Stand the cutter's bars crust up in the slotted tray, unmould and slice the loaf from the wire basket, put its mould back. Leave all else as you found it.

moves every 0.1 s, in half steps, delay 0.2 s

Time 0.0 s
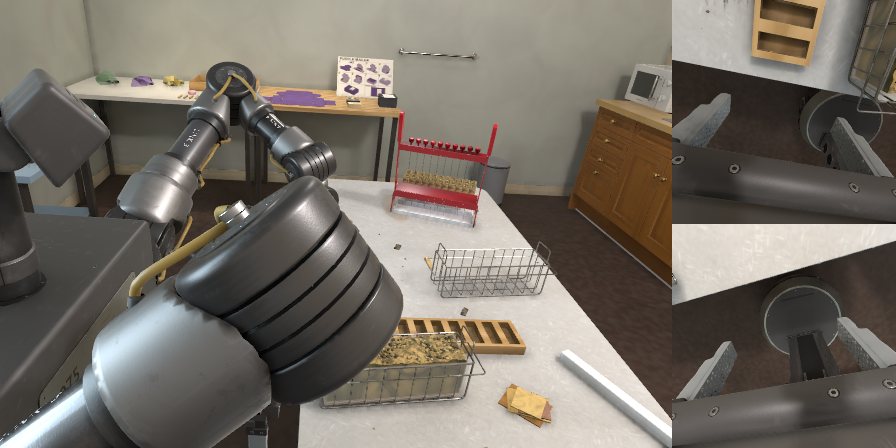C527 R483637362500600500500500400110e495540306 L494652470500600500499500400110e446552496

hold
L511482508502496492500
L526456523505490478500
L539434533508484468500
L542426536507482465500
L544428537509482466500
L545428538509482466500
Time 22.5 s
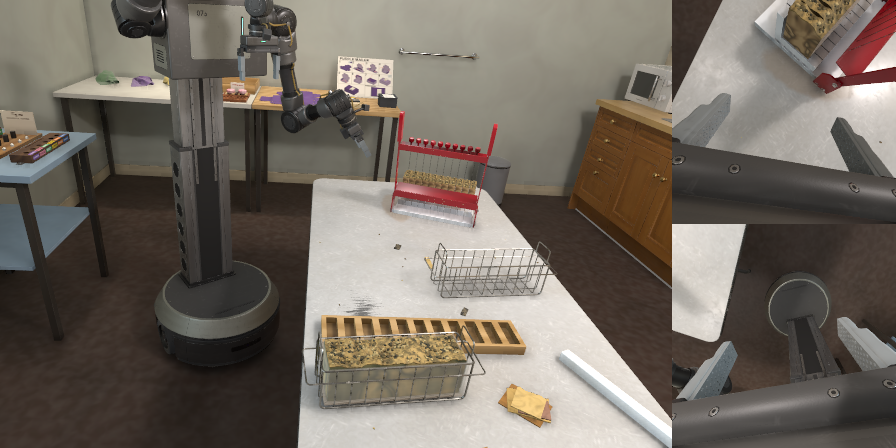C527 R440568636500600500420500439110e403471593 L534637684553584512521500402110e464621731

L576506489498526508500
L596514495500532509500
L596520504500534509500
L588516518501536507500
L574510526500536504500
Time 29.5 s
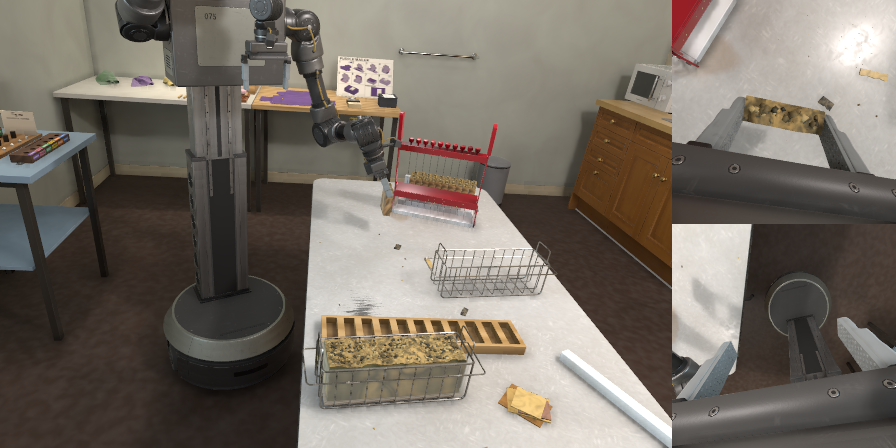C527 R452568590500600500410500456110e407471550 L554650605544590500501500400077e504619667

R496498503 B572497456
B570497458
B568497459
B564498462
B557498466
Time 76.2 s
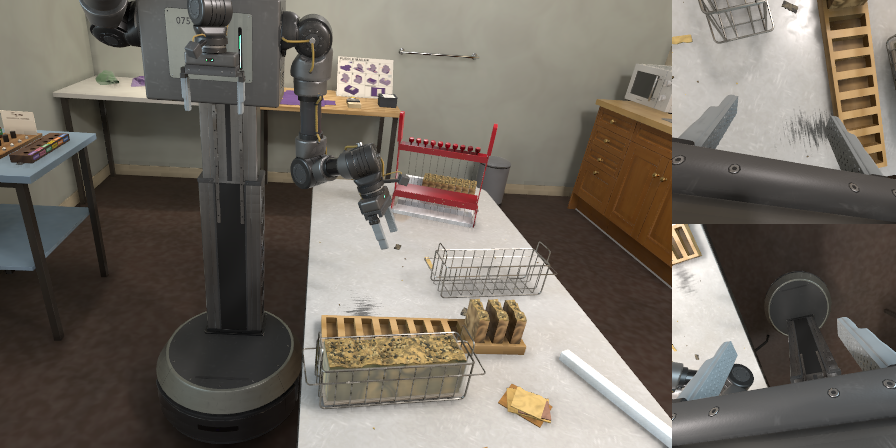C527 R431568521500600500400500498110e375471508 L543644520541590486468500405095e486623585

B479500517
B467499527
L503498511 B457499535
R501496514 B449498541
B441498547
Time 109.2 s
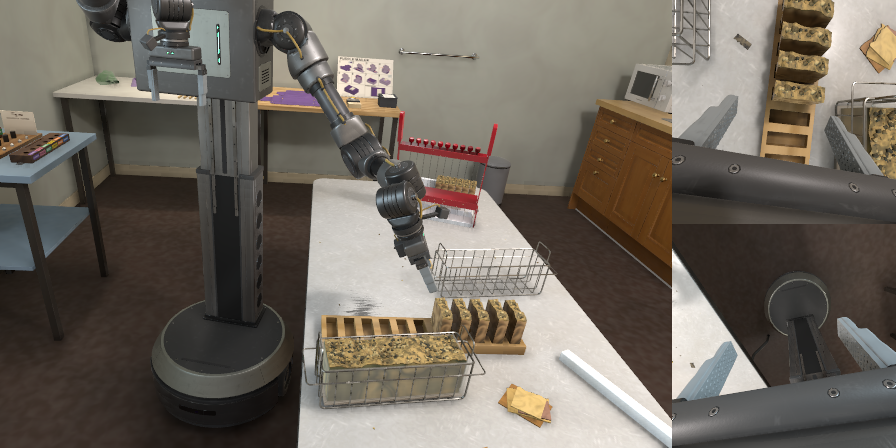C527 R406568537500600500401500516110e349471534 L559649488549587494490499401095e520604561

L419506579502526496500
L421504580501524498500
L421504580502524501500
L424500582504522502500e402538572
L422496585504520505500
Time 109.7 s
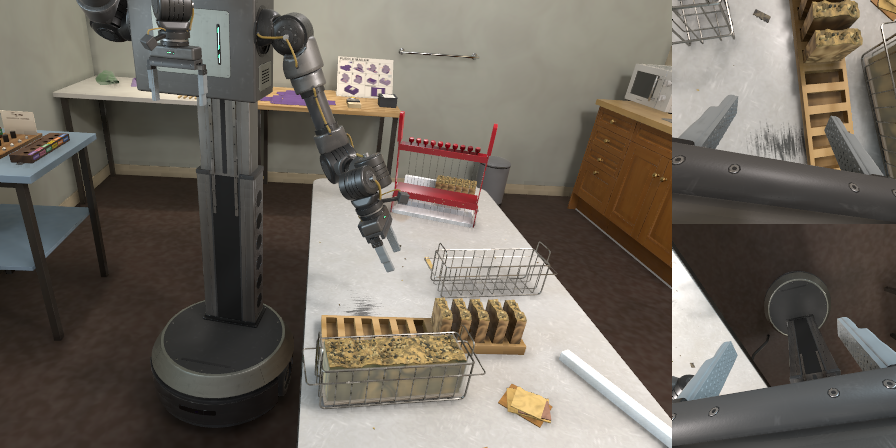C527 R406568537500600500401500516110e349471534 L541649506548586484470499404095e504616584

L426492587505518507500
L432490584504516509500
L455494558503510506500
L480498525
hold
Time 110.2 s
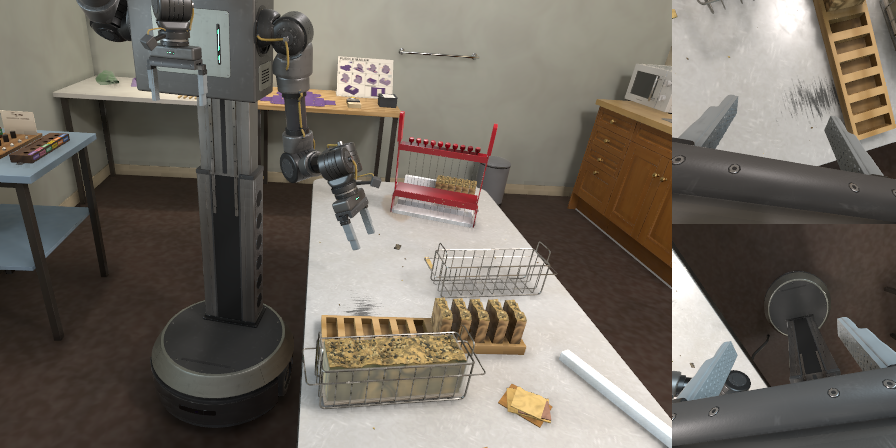C527 R406568537500600500401500516110e349471534 L524648526540589480457499410095e473623596

L503502499
hold
B498500503
B491500512
B481500526
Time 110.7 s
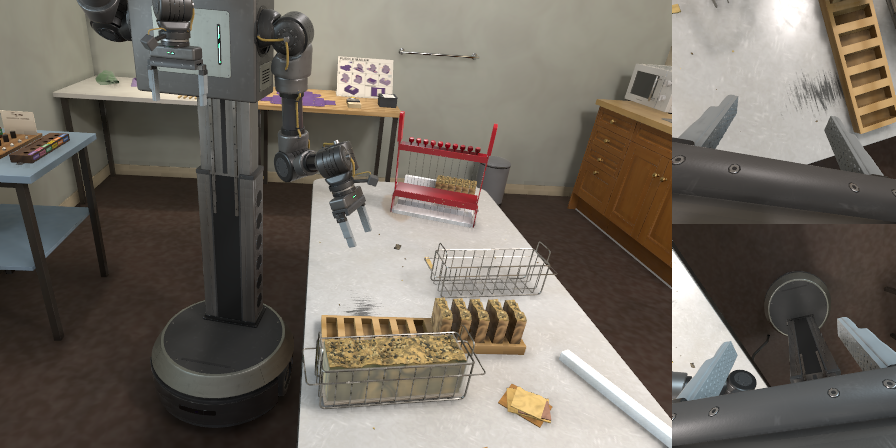C527 R406568537500600500401500516110e349471534 L525648526540589481457500410095e472623597

L503500506 B471499540
R508498511 L506500510 B462498552
B455498562
L501498507 B450497568
R496498500 B445496576
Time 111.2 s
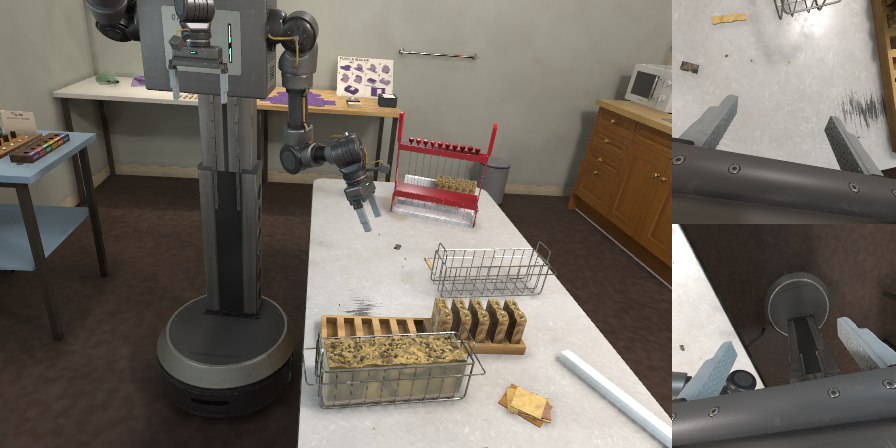C527 R420568553500600500400500500110e364471542 L539648561543590487471500404095e476623623

B444496578
B445496575
L499498502 B446496573
B450497568
B455497560
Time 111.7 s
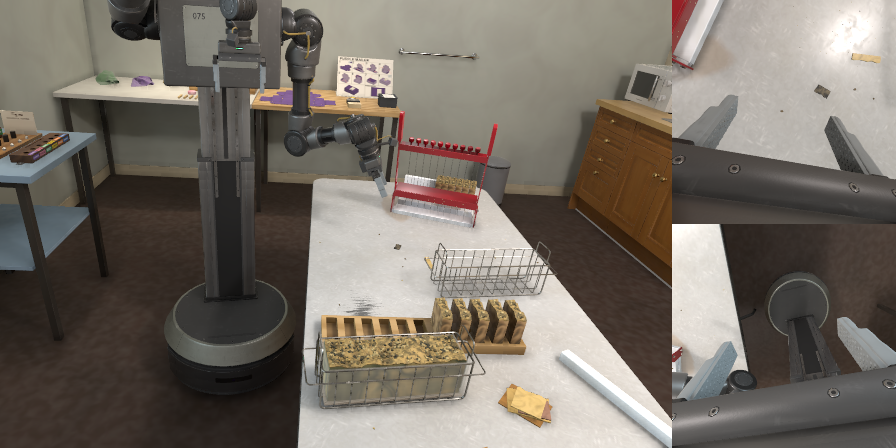C527 R438568592500600500405500470110e387471561 L549648635545590500501500400095e471623670

B463498551
L498500495 B471499539
L501500494 B482499525
L502500492 B492499512
R500502491 L500500491
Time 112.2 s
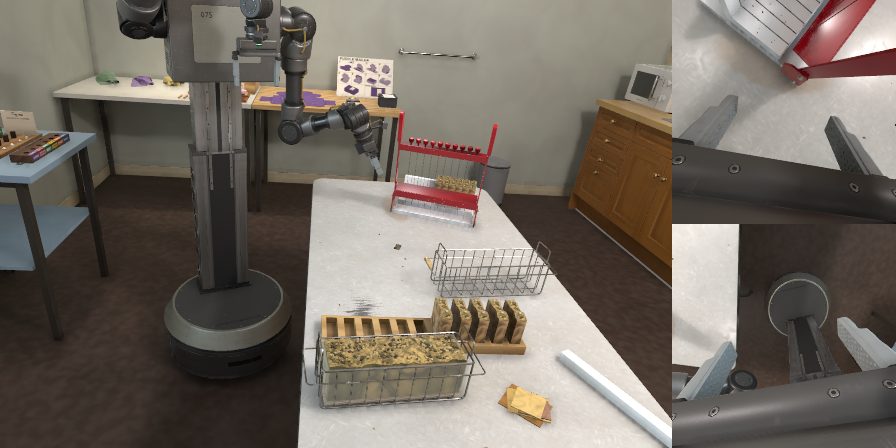C527 R442568612500600499410500457110e397471576 L546648671544589506515499401095e463623698

hold
hold
L501500503
hold
hold
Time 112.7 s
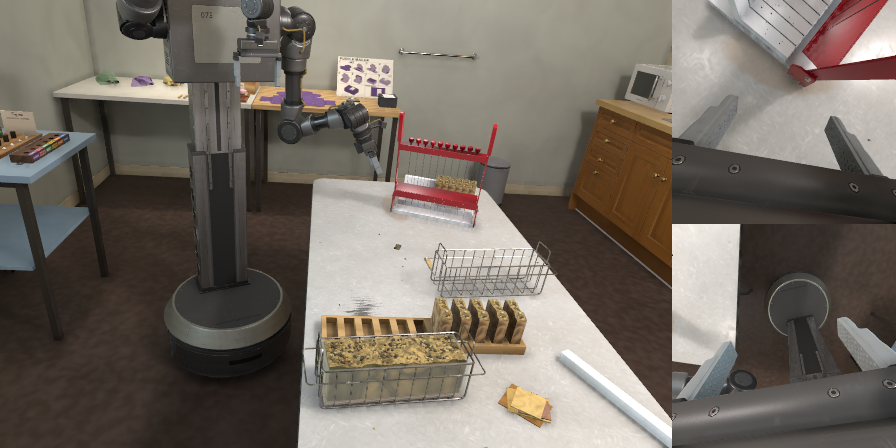C527 R442568611500600500410500457110e397471577 L546648670544589507516500401095e463623699

hold
hold
hold
hold
L524486540501500498500 B500500500
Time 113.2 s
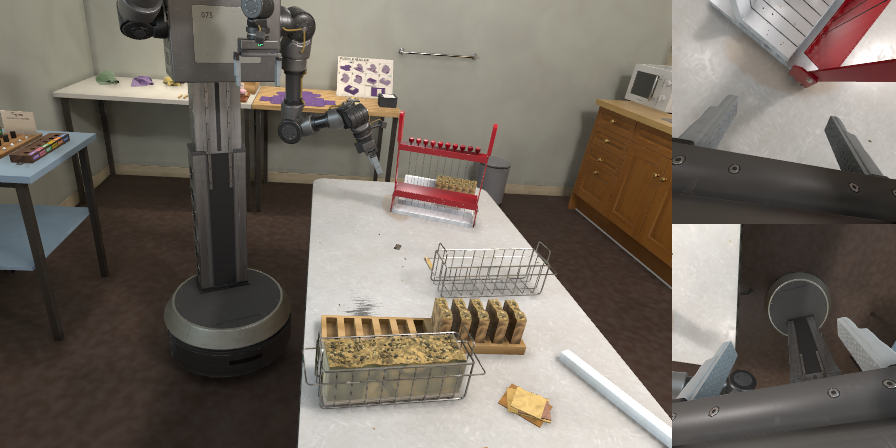C527 R442568611500600500410500457110e398471577 L546648670544589507516500401095e463623699

L548474576500500496500
L566468592501502494500
L574470585502506492500
L591476563502516492500
L605482536502528492500
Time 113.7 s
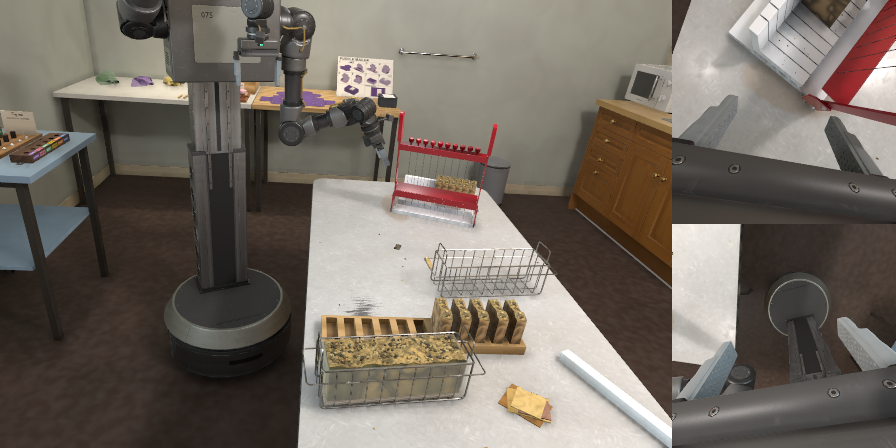C527 R442568611500600500410500457110e398471577 L558643686547588506514500401095e465623688

L614488507500534496500
L618492488500538500500
L615500476503536504500
L614510473503536504500
L604530472503528504500
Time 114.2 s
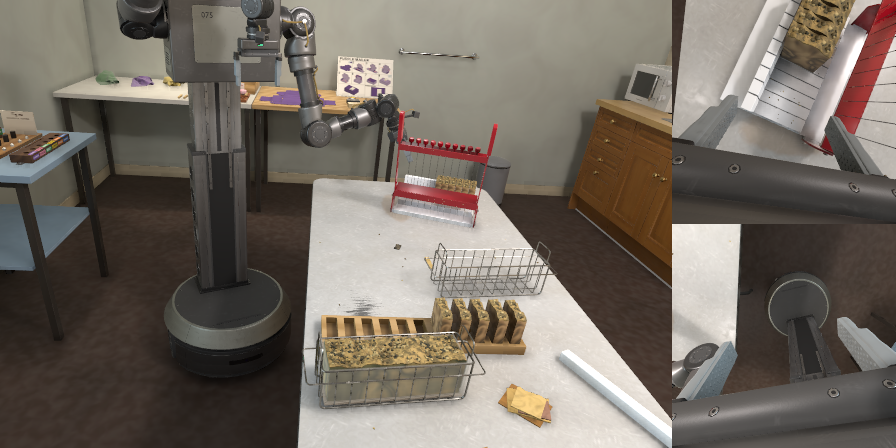C527 R443568611500600500410500457110e398471577 L586641687548587492485499401095e492618675

L592544472501518503500e570478585
L557538483501508503500e541486567
hold
hold
hold
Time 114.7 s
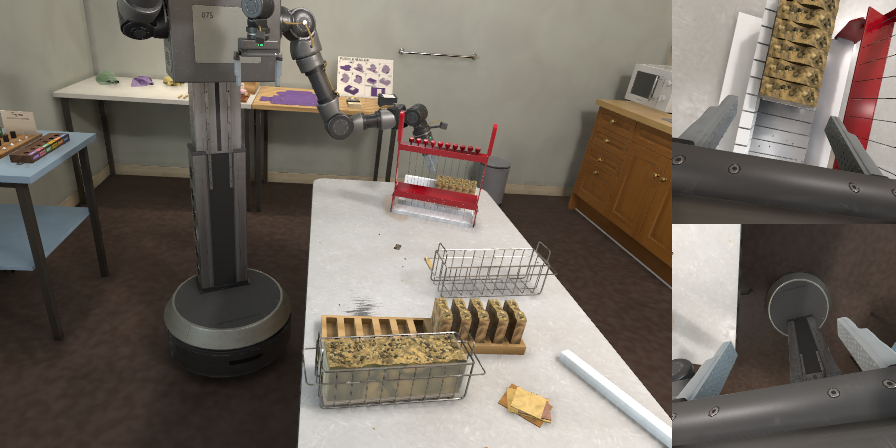C527 R443568612500600500410500457110e397471577 L604648683544589487471500404095e507614689

L498498499
L507514495
L524542486500502500500
L534562484
L534566487
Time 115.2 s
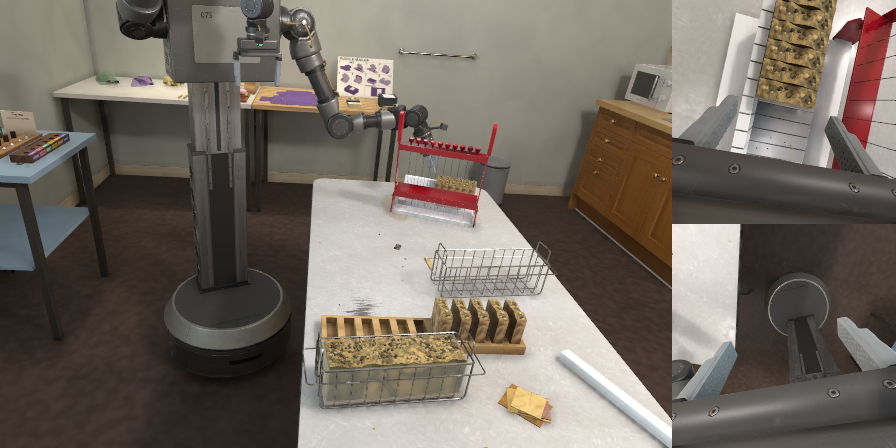C527 R442568611500600500410500457110e397471577 L606651681544589486471500404095e508613692

L524548493
L511524497
hold
hold
hold
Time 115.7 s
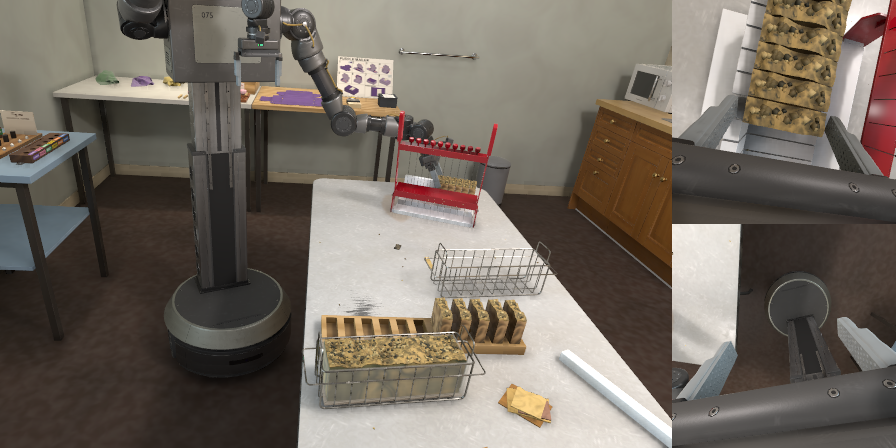C527 R443568611500600500410500457110e397471577 L611661679544589486471500404095e511611697

L500500500500500500470
hold
hold
hold
hold
hold
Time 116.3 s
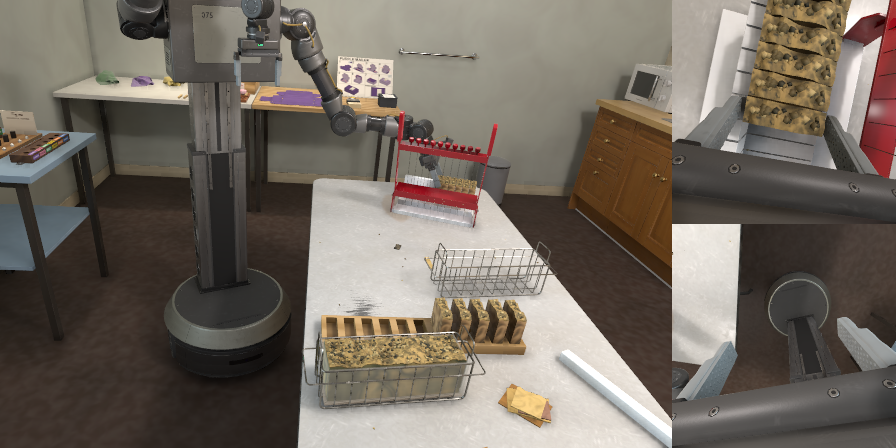C527 R443568611500600500410500457110e398471577 L611662679544589486471500404078e511611697

hold
hold
L498464499
L493426501
L479402505
L460402510498498499500
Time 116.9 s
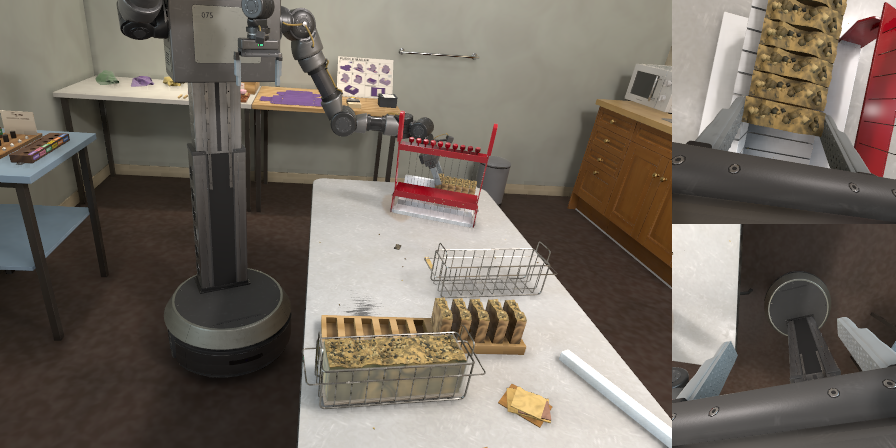C527 R443568611500600500410500457110e398471577 L611655679544589486471500404077e511611694

L435420519500488500500
L413450526500478500500
L398474529500468500500
L391488530500464500500
L387498528502464501500
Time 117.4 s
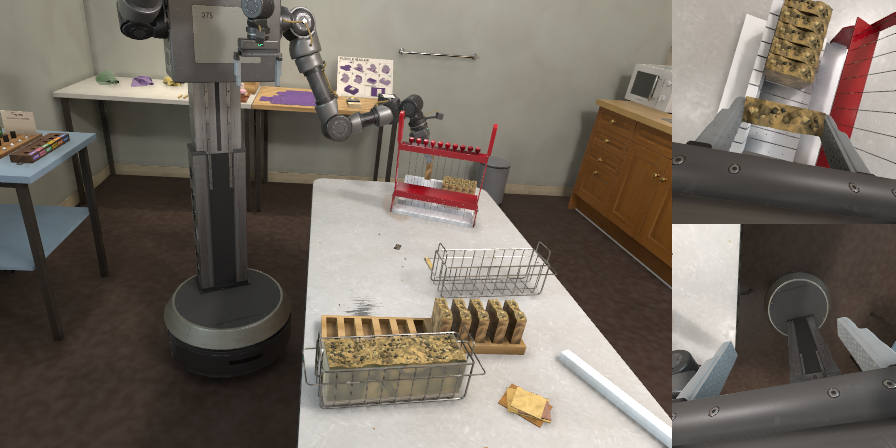C527 R443568611500600500410500457110e398471577 L594638684547588491483499401077e500616678

L387504523502464501500
L388508510501464503500
L389512495498466504500
L394518473498476504500e407510545
L403524452500486504500e422504549
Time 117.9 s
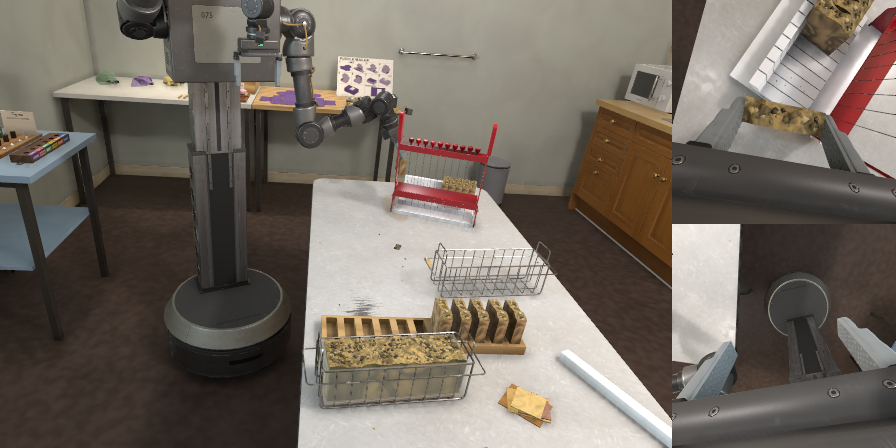C527 R443568611500600500410500457110e398471577 L566639688546589507515500401077e474623684

L413530437499496502500e437500554
L422530433500504500500e453498554
L449520455e475498534
Le488498509
hold
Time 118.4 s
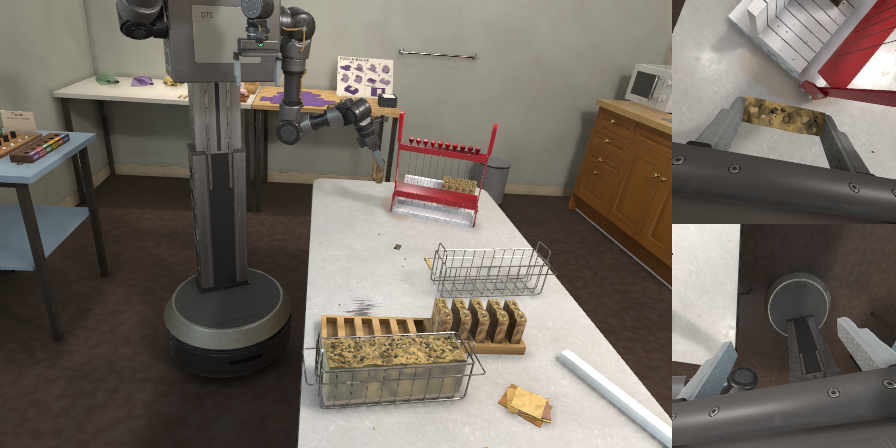C527 R442568611500600500410500457110e398471577 L546645675545589509519501402077e460623697

hold
hold
B502500497
B509500488
B519500474
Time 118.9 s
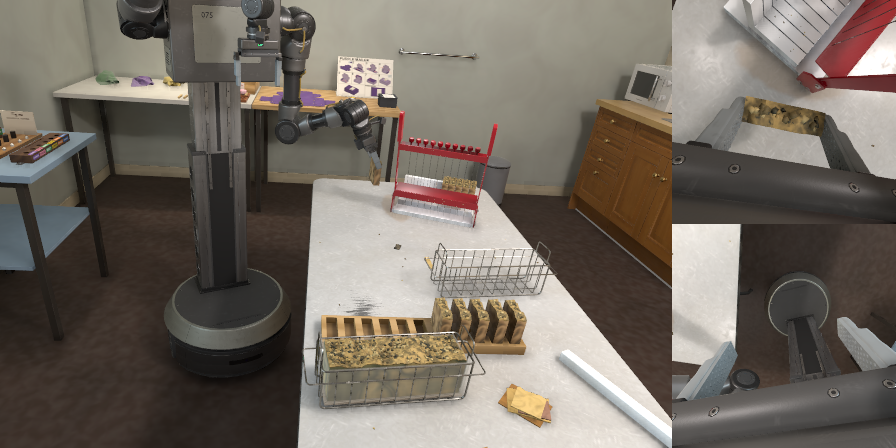C527 R442568611500600500410500457110e397471576 L546645674545589508518500402077e460623696

L500500491 B530499460
B539498448
B546498439
R498502492 L498498495 B551497433
L498496499500502500500 B555496425
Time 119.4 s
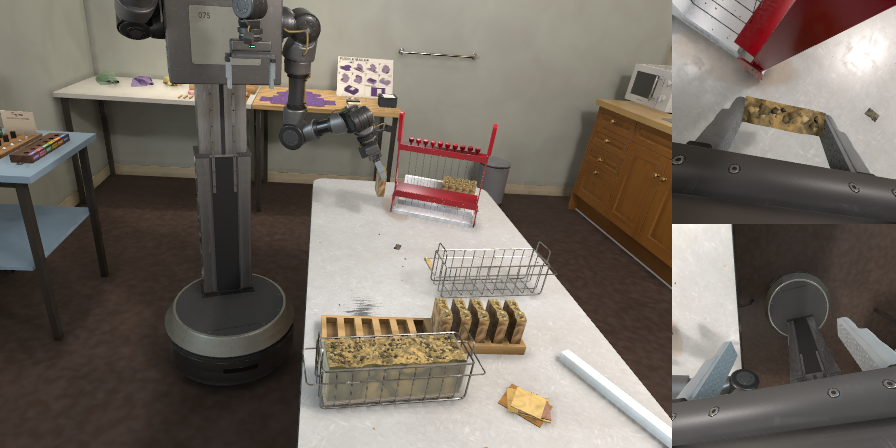C527 R438568590500600500404500471110e388471563 L550646636545589501503500400077e468623672

R495498502 B557496422
B556496425
B554496428
B551497431
L498498504 B544497442
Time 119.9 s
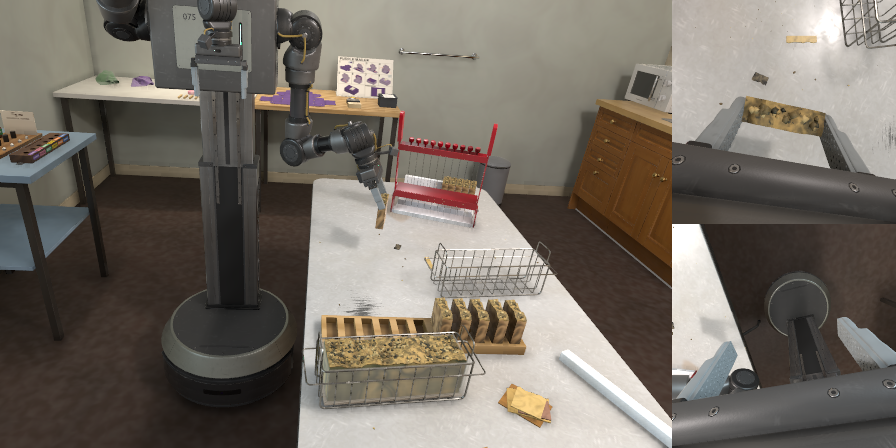C527 R421568555500600500400500498110e366471542 L542646568544589489475500403077e473623625

B537498450
B526499464
B517499478
L502498508
R507498508 L504498509
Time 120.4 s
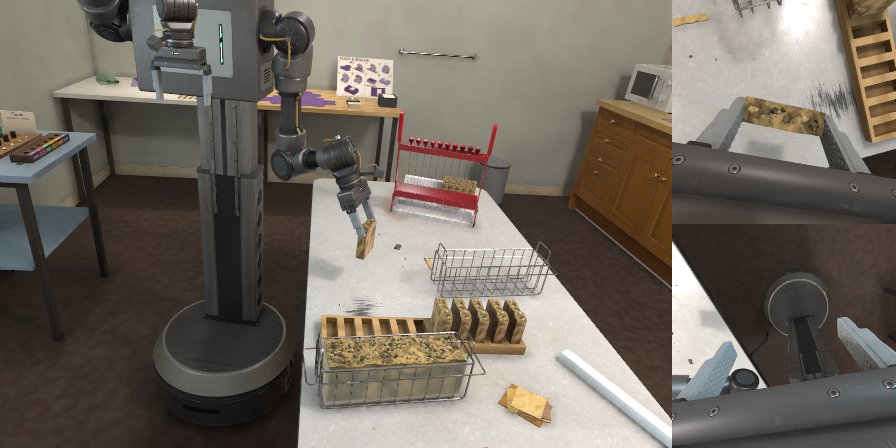C527 R407568536500600500401500514110e351471533 L528646531542589482460501408077e470623598

R505498507
hold
L496498498500498500500
hold
hold
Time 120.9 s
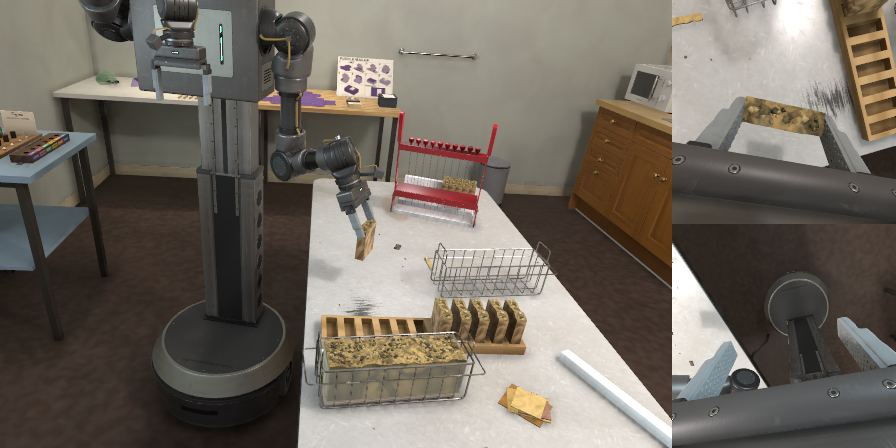C527 R408568537500600500401500514110e351471533 L529645532541589482460500408077e469623598

hold
hold
hold
L501500494500498500500
L517502464498492499500
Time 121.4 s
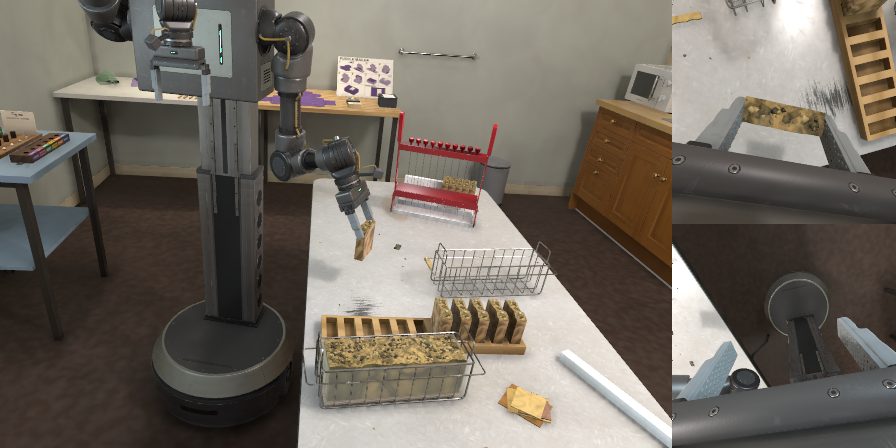C527 R408568537500600500401500515110e351471533 L529645532541589482460500408077e469623598

L535506430499484497500
L548506410499480497500
L549508406500478500500
L548506403500478500500
L544504406498478499500
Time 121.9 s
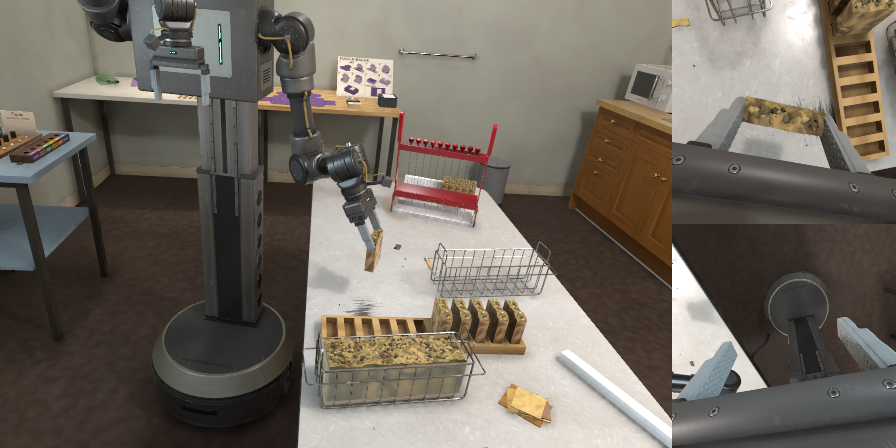C527 R408568537500600500401500515110e351471533 L537647515545589488473500404077e490621586

L543506407498478499500
L545508408497478501500
L548514410499480502500
L552520412499480502500
L554530418498482499500
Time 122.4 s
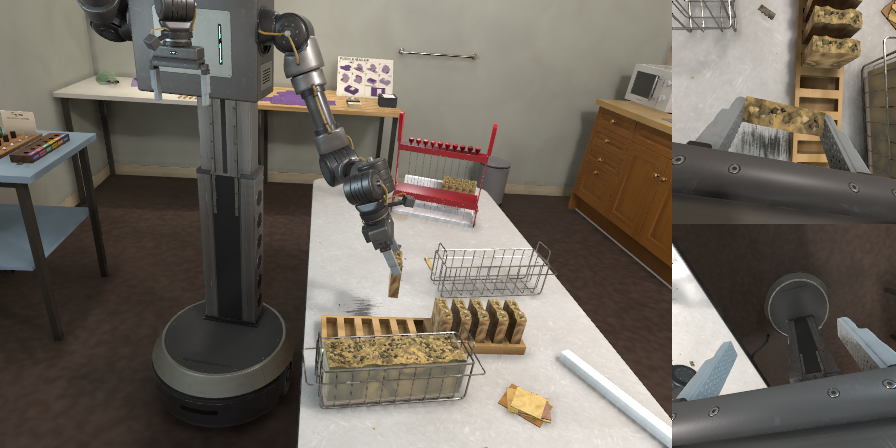C527 R408568537500600500401500515110e351471533 L549650492546588497492501400077e512610565

L555536427498484499500
L551542452498488499500
L543542471497494501500
L522530489497498501500
hold
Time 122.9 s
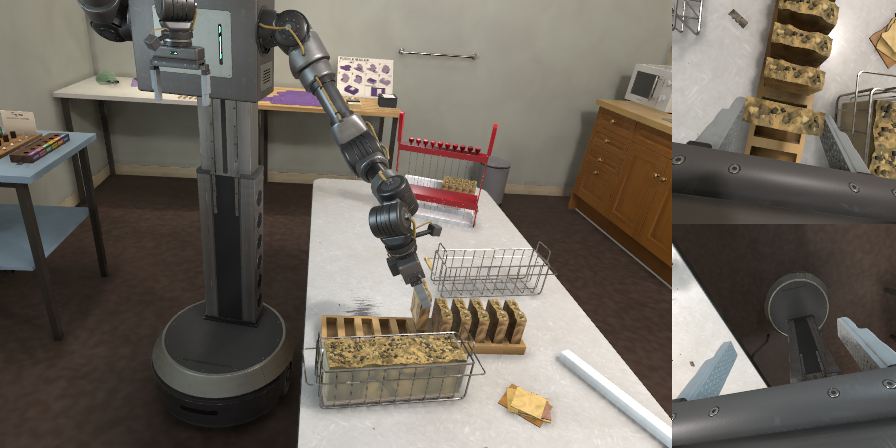C527 R408568537500600500401500515110e351471533 L562660477547588503506501400077e523595547

hold
hold
hold
hold
hold
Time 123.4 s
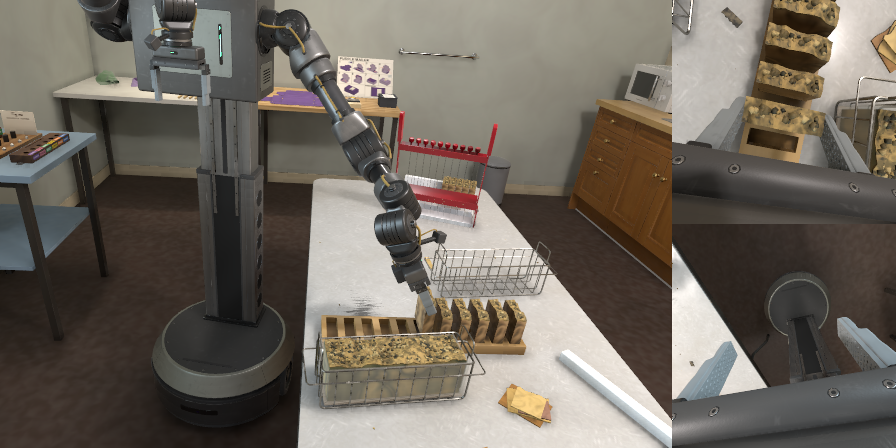C527 R408568537500600500401500515110e351471533 L563661476547588503506500400077e523595547

L498504499
L498508499500502500500
L498510499
L500508500
L498510499
L498510499
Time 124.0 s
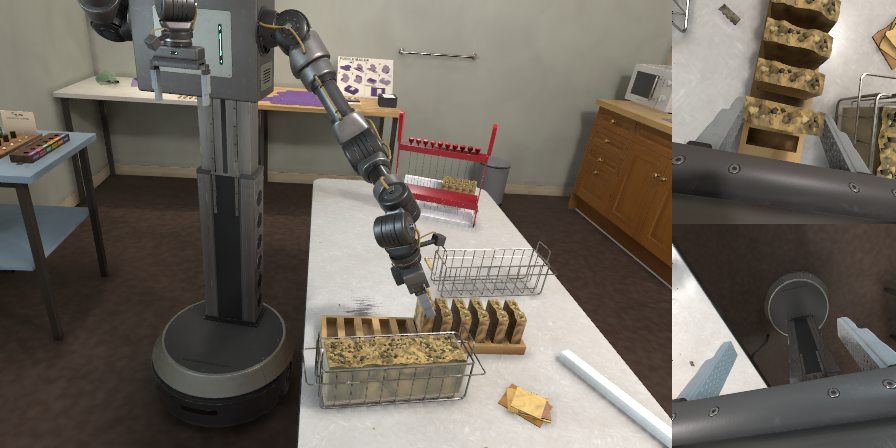C527 R408568537500600500401500515110e351471533 L563663476547588502505500400077e523594546

L499512502
L500510500
L500510500e502494492
L498510499
L500508500
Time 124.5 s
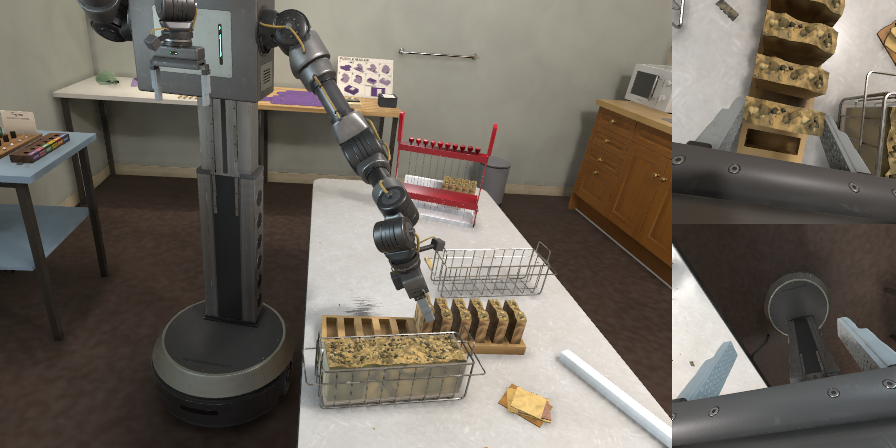C527 R408568537500600500401500515110e351471533 L563667476547588502505500400077e522594545

L499508502
L499504502
hold
hold
L500498500500500500518
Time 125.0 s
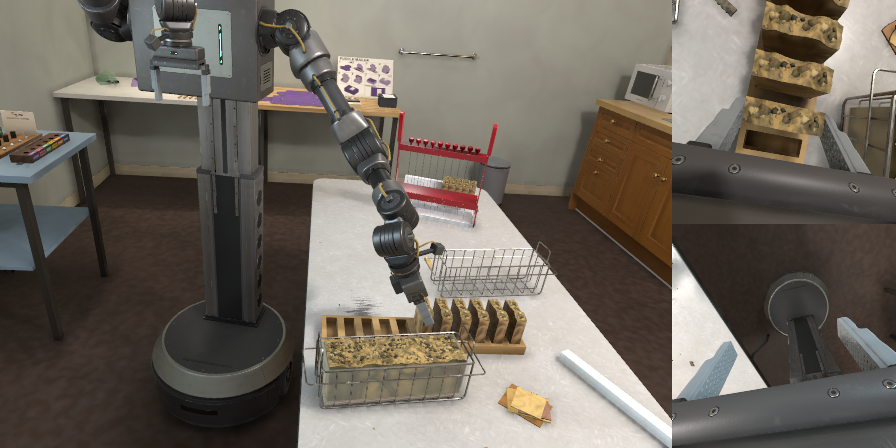C527 R408568537500600500401500515110e351471533 L563669476547588502505500400077e522594544

hold
hold
hold
hold
hold
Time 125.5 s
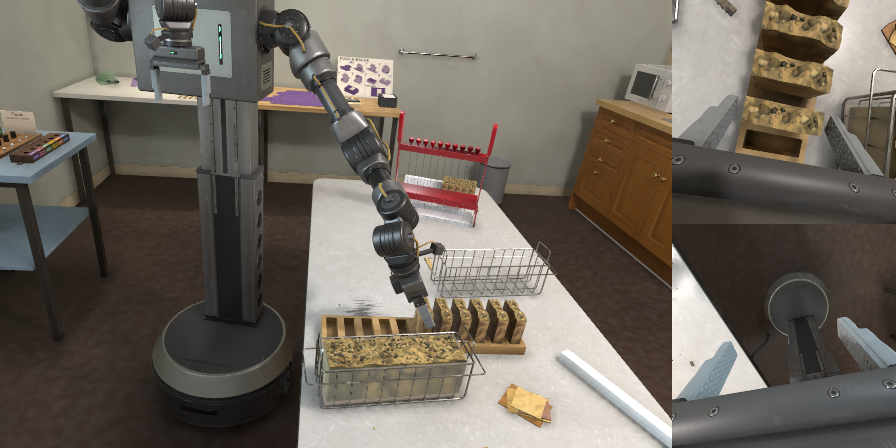C527 R408568537500600500401500515110e351471533 L563668476547588502505500400095e522593544

L498468499
L494432499
L488408505500502500500
L477410517500504500500
L464434542501508498500
L451464569502512496500
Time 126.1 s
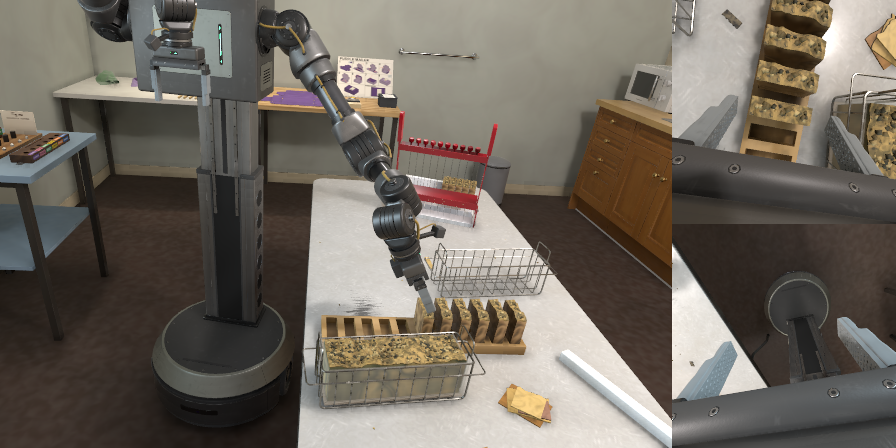C527 R408568537500600500401500515110e351471533 L561653477547588501504499400095e522597549

L445488586503514495500
L445498593501516494500
L445502593500516496500
L445504593502518496500e440546590
L446504591501518498500e435540587
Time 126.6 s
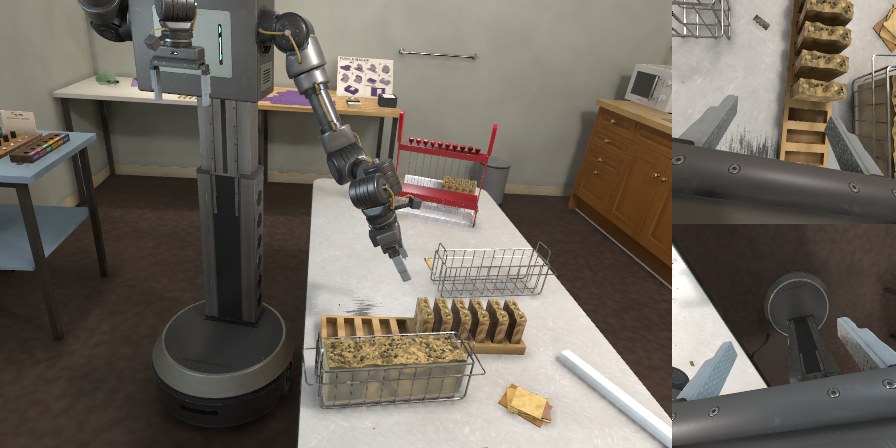C527 R408568537500600500401500515110e351471533 L548648497549587495491499400095e511612571

L448502592501520498500
L450500593502522501500
L449498595504524502500
L450496593503526504500
L454494589503524504500
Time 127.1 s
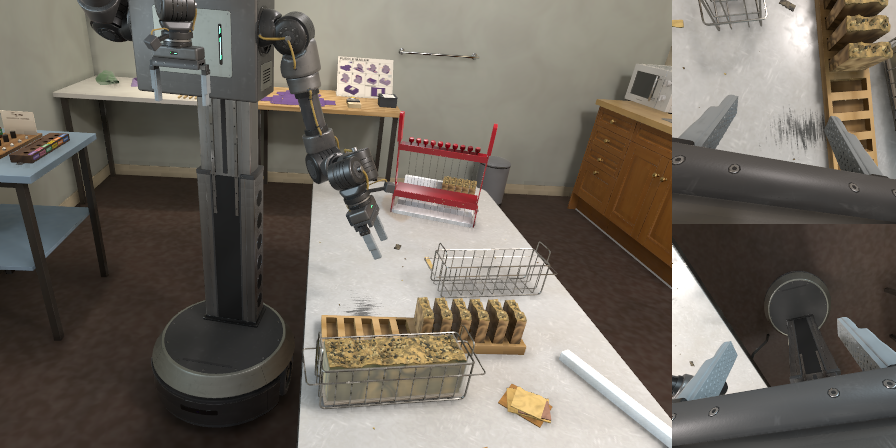C527 R408568537500600500401500515110e351471533 L535648520548587486473500404095e493620594

L470496559501516503500
hold
L499500502
hold
hold
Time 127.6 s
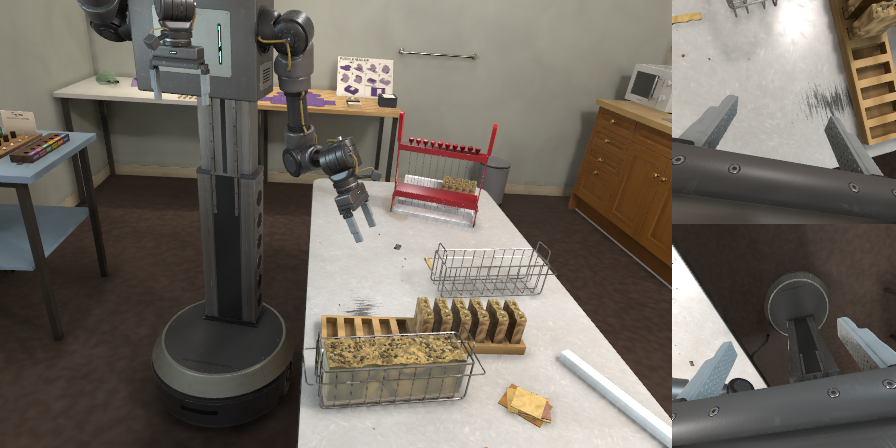C527 R407568537500600500401500515110e351471533 L529647532544588481461499408095e479621605

hold
B500500501
B495500507
B486500519
L504500505 B475499532
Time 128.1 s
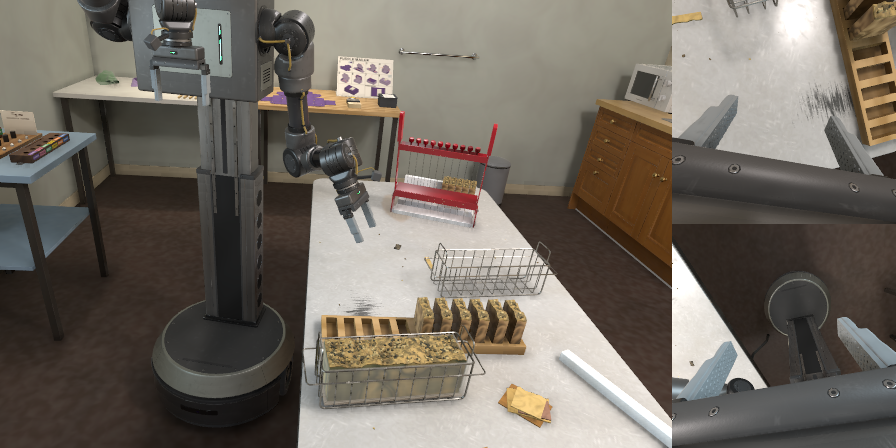C527 R408568537500600500401500513110e352471533 L529647533544588482463500407095e479621606

L506500510500500500500 B465499541
R504496514 Le494502494 B457499549
B451498559
B447498569
R498500499 L499498502 B445497572
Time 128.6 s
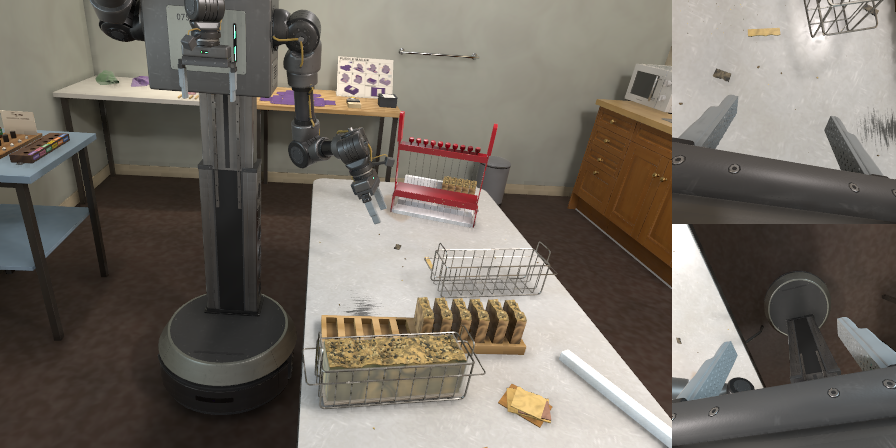C527 R424568558500600500400500495110e369471543 L544648576547588491480500402095e480622637

B445497574
B447497572
B451498565
B457498557
B464499549
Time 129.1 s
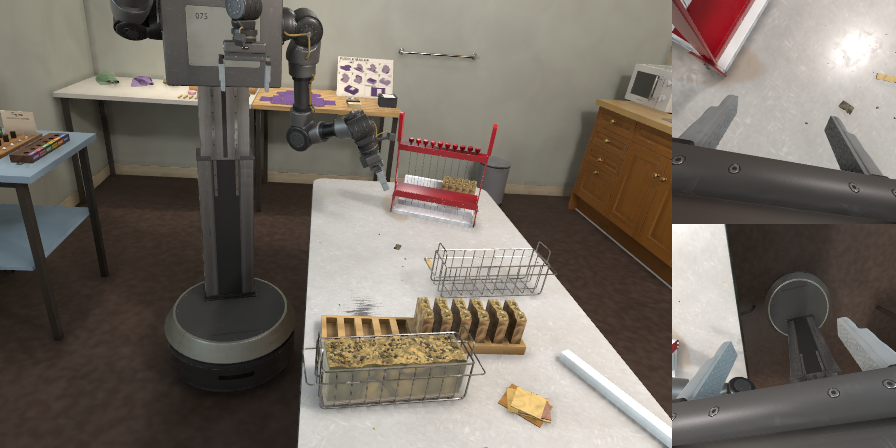C527 R439568593500600499405500470110e389471564 L550648642548588503506500400095e472622683

L499498493 B474500536
B484500521
L502500492
R500502491 L500502491
hold
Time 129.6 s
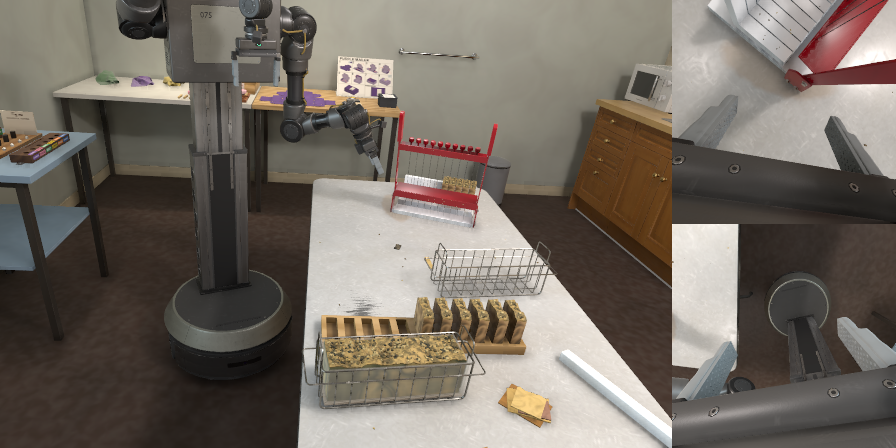C527 R442568608500600499409500459110e396471574 L547647669547588508517500401095e465622701

hold
hold
hold
hold
hold
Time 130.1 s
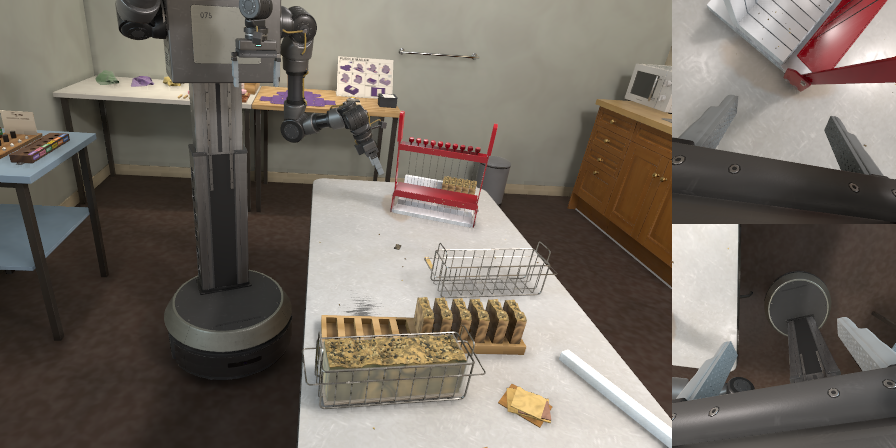C527 R442568607500600500409500459110e396471574 L547648668547588508517500402095e465622702

R499500497
hold
hold
L513494530500496500500
R500500500 L529488568499492502500
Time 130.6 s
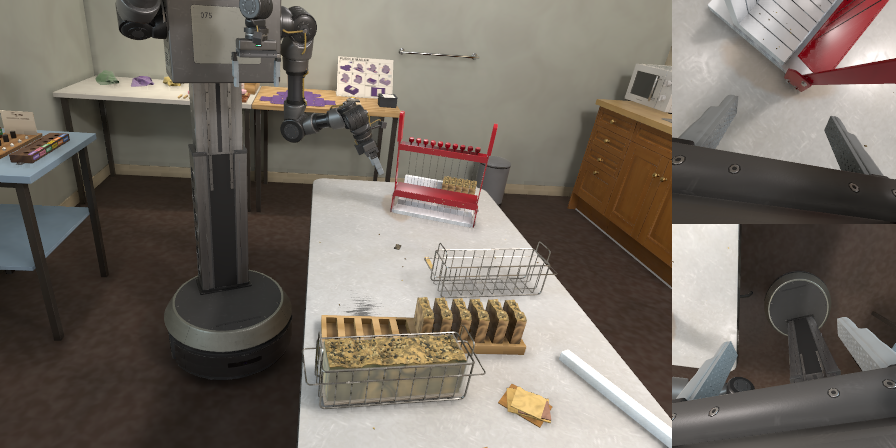C527 R442568607500600500409500459110e396471574 L547648669547588509517500402095e465622702

L546482591499490502500
L554480593
L571478575502504496500e539504432
L589478550502518492500e569500431
L606478523502530492500
